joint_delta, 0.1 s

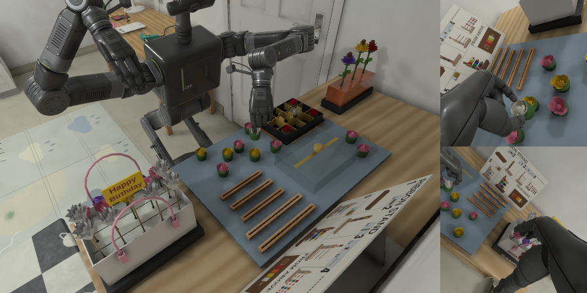R joints 151 73 -69 115 -68 115 -136, 296 -325 354, 0 0 -100, 99 11 0, 96, tips 15 -12 123, 21 106 124, 4 106 125, -13 107 122, -28 104 102. L joints 113 27 -85 105 81 -66 37, 496 -26 137, 1 0 -100, -70 71 -1, 15, tips 15 -26 125, 16 -68 125, 7 -43 69, -10 -41 61, -22 -39 56. Torso joints 174. Base. Camera 1020 -546 723, -60 42 -67, 62 78 -6

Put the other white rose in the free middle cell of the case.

R500500500500500500499500t500500500i500500500r500500500 L501604505564532499456486t500496499i500505499m500500500r500500500l500500500 B500500500
